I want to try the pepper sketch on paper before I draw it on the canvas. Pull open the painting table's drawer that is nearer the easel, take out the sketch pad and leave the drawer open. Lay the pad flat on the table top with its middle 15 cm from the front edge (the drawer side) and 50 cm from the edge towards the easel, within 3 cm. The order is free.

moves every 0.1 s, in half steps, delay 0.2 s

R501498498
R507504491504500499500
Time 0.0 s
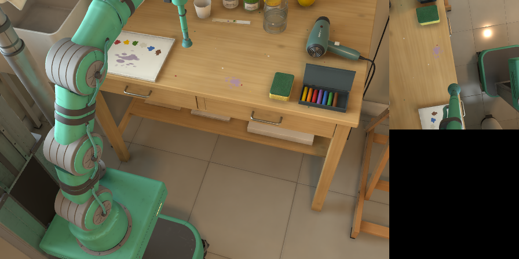C555 R471722483500600500468500405040e422652400

R514514479511500497500
R526524466519500493500
R535534458523500492500
R541540451527500491500
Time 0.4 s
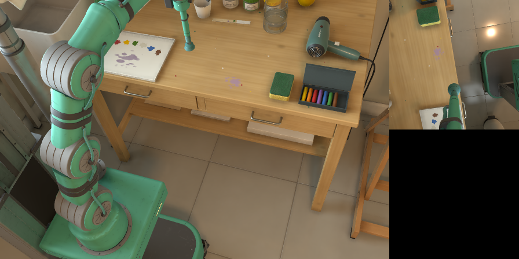C555 R473724481502600506468506405040e421651397

R545544446530500490500
R547544445532500488500
R549546445532500488500
R547546445532500488500
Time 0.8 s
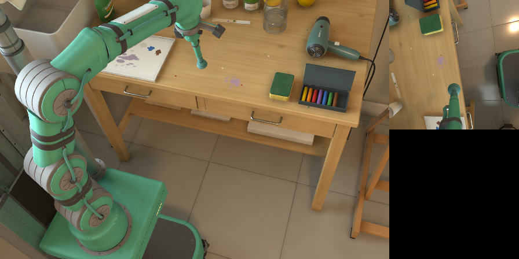C555 R482734470508596527469528409040e414646380

R544544448531500488500
R540540453526500489500
R537538457524502490500
R538536461523502492500
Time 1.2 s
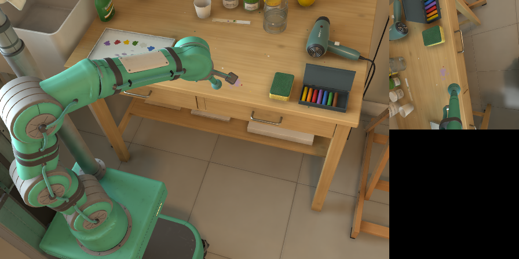C555 R492745458516586549473551419040e407646369

R537534465523500492500
R538534467524500490500
R542536470524500490500
R545538475524500490500
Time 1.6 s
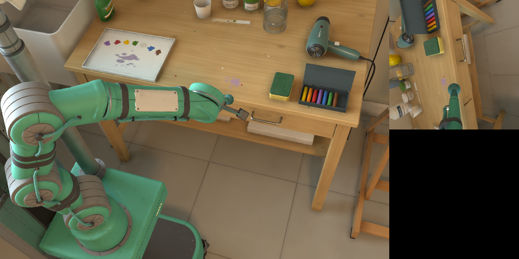C555 R501753450520575563476567430040e408649368

R550542479526500491500
R558548485527500491500
R567552490528502489500
R570554495529502487500
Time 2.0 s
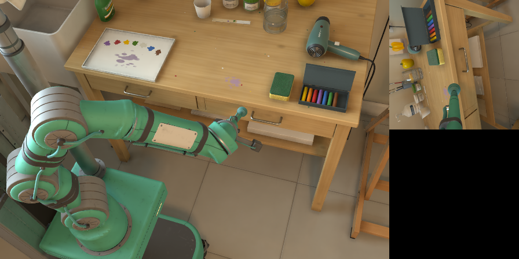C555 R511762444524560576480580444040e418655369

R569552499529502487500
R566552500528502489500
R560546501526502491500
R554542501523502492500
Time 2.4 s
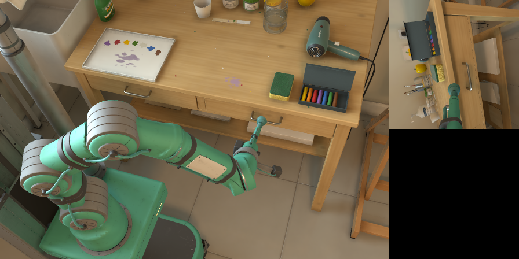C555 R527775444528540587487592462040e441668370

R551538502521502491500
R549538502519502491500
R548536501519502493500
R546534501519502493500
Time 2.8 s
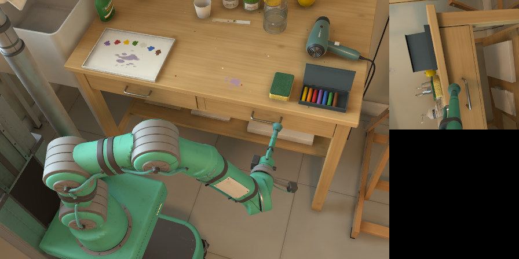C555 R540785444530523593492597479040e459686369

R545534509519502493500
R546532521518502495500
R548528530516502494500
R541520537512502495500
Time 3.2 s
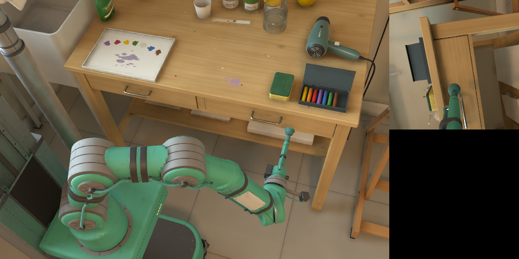C555 R550793446531508595497600493040e472704369

R530510546
R520500545502502499460
R510498536
R505498520
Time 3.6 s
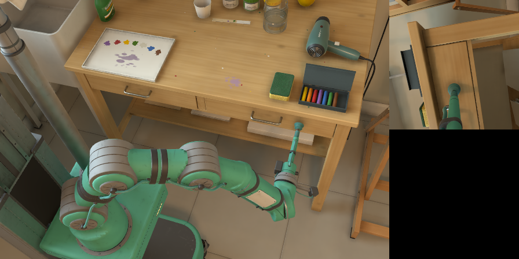C555 R558797453531501595500600500040e479718374

R502496509
hold
hold
hold
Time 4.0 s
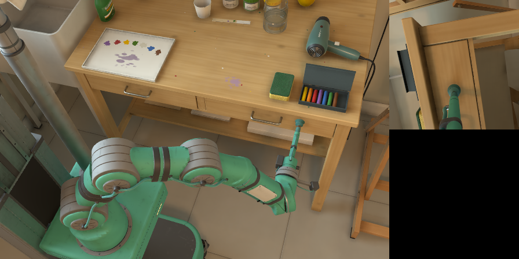C555 R560797458532500595500600500000e480719377

hold
R495496488
R491496473
R483496449
R476496433
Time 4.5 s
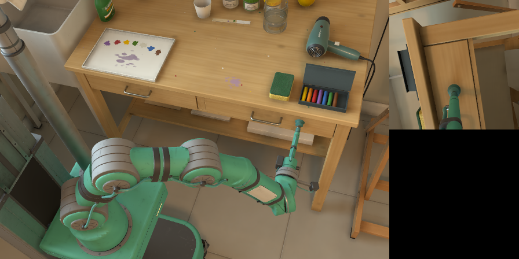C555 R560797458532500595500600500000e480719377

R472496417
R468496408
R468496401
R468496401
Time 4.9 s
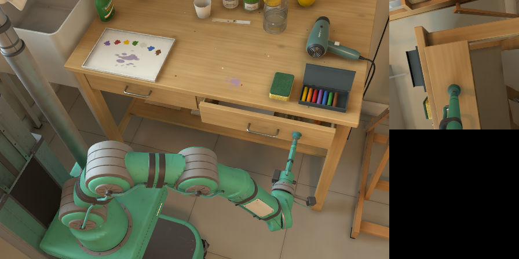C555 R555797443532500595500600500000e478717370

R468496401
R468496401
R468498401
R468498401
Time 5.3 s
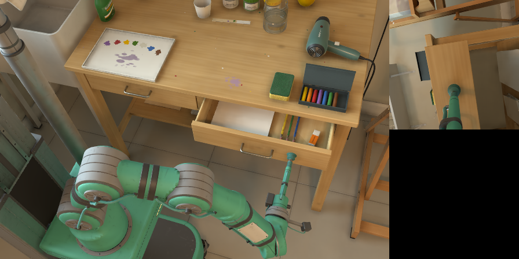C555 R548797423532500595501600500000e475714358

R468498401
R469498404
R471498406
R471498413
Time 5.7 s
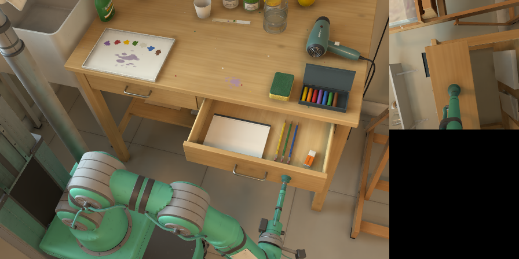C555 R542797405532500595500600500000e472714345

R479498429
R485498450
R491498473
hold
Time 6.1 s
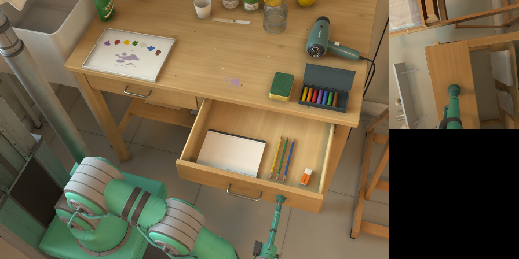C555 R536797387532500595500600500000e468714335

hold
R498498493500500500530
R498496491499500502500
R494494484493500502500
R488488476486500504500e471464498
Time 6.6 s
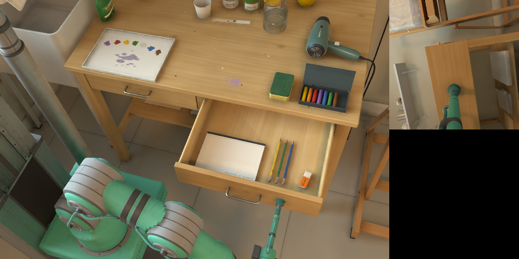C555 R535797385532500595500600500000e467714333

R479482473477500508500
R476476476469500512500
R475468485465500513500
R474464497463500512500
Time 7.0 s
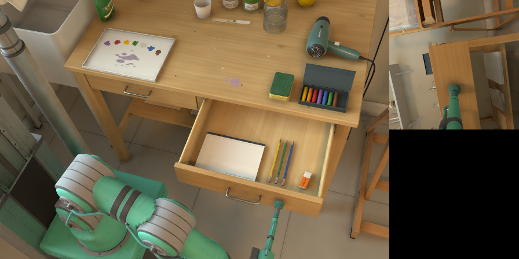C555 R533796382532508594498600493040e462706333

R473460507463498512500
R473456513463498512500
R473456515463498512500
R474458518465498513500
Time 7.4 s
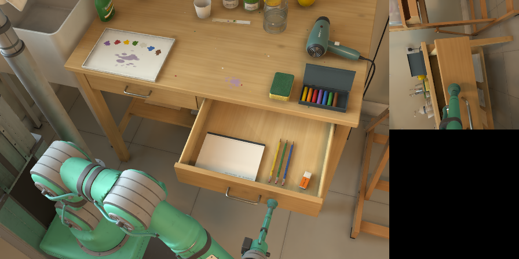C555 R527788380530538587487592464040e448685341

R475462522465498513500
R473466528465498513500
R471470535465498515500
R469474541463498514500
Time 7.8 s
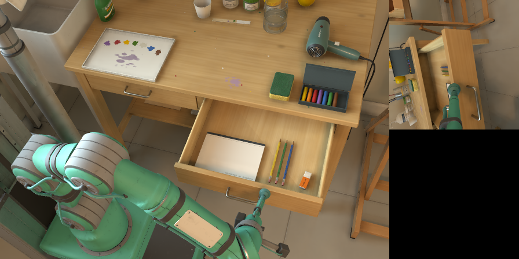C555 R521779384526563573480577440040e432669353

R469476549463498512500
R468480555465500513500
R468486560467500513500
R471490565469500512500
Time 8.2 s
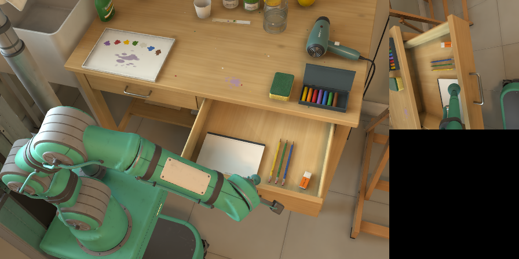C555 R515773393518583552474555421040e419660363

R471492565469500512500
R469494564469500512500
R471494565469500512500
R471494566468500512500
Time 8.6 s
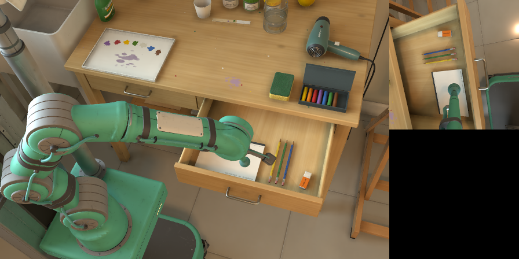C555 R509771405511594532470534411040e415656368

R473492559473502509500
R479494544479502507500
R487496523488500505500
R495498509
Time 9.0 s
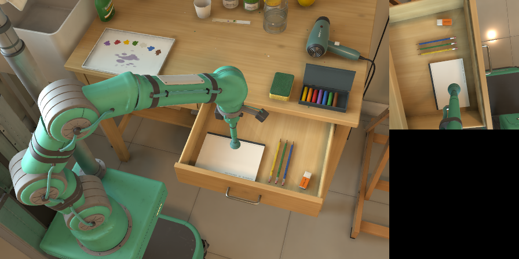C555 R502770422503600505468506405040e422656375

Re515474506
Re512472508
Re512472508
hold
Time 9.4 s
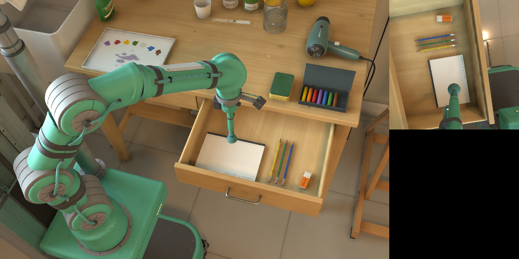C555 R501769425501600500468500405040e424657379

hold
R499498498
Re513472506
hold
hold
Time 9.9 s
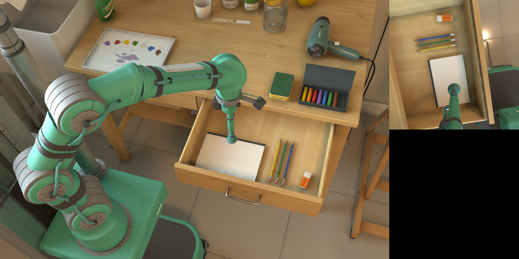C555 R500769425500600500468500405040e424657378

R497512503
R495530509
R493552517
R494570521
R492584521
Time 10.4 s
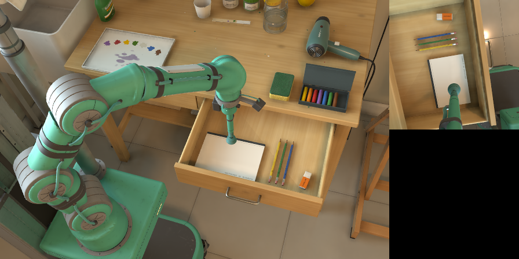C555 R500773426500600500468500405040e425657379

R492586521
R494584515
R498578508
R499560504
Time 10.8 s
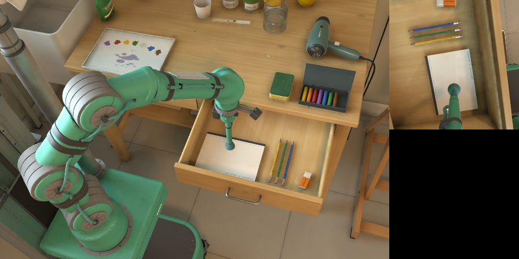C555 R499788430500600500468500405040e431663385

R500542500502500501460
R501530498
R499524498
R498512499501500498500
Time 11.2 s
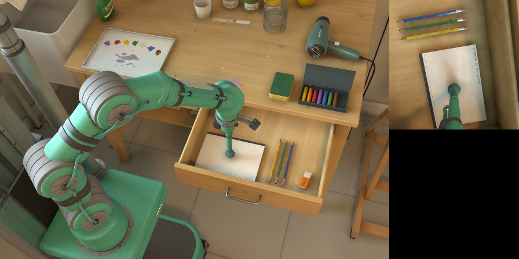C555 R498805432500600500468500405040e437668389

hold
hold
hold
R501482498
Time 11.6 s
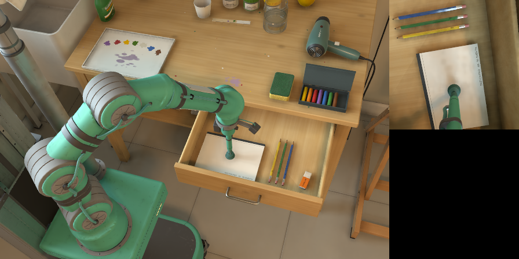C555 R498808432500600500468500405000e438669390

R501460498
R502430501
R502410501
R502396501
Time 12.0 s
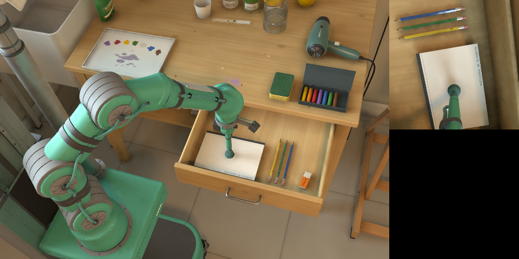C555 R498804432500600500468500405000e436668389

R501392504
R499394516
R500404529
R499428533
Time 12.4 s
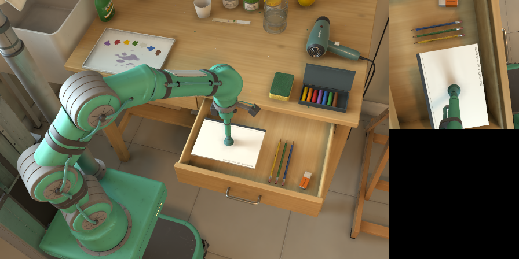C555 R498783433501600501468501405000e428660384

R500454529
R499476516
hold
hold
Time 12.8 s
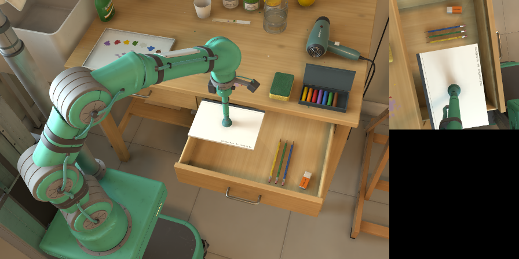C555 R497767439500600500468500405000e426657384

R502500499
hold
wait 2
R504500499
hold
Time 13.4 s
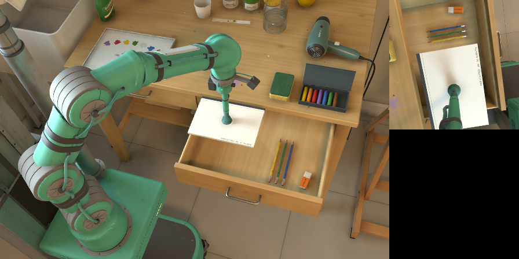C555 R497766440500600500468500405000e426657384

R502498501
hold
hold
R499498516
R498498537
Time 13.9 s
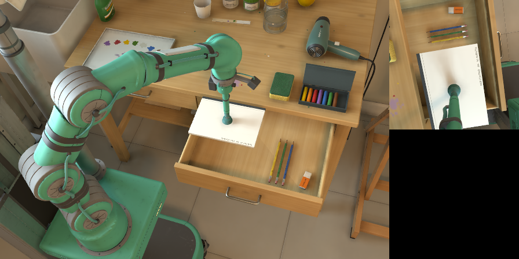C555 R498766440500600500468500405000e426657384

R497496562
R495496582
R494496594
R495496598
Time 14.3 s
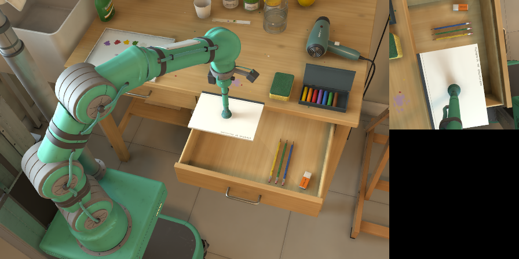C555 R497766448500600500468500405000e428658388

R495496598
R495496598
R495496598
R495496598
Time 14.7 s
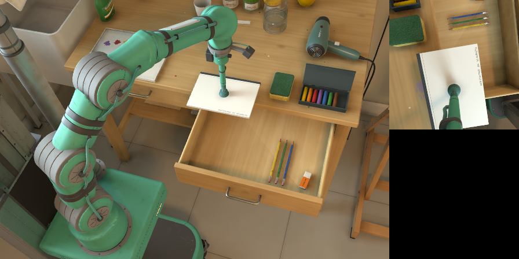C555 R496765469500600499468499405000e434664401

R497496599
R495498598
R494510592
R497524584
